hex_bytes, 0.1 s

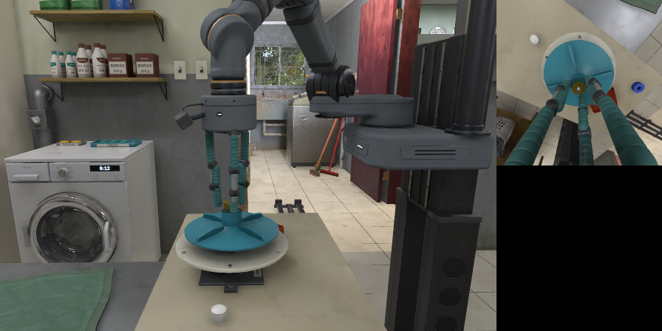R -34 211 626, 0 100 1, -96 0 27, 38. Camera 350, 0 22 98, 100 1 0

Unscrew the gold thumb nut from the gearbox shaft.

8047FE7FF808803955B3E
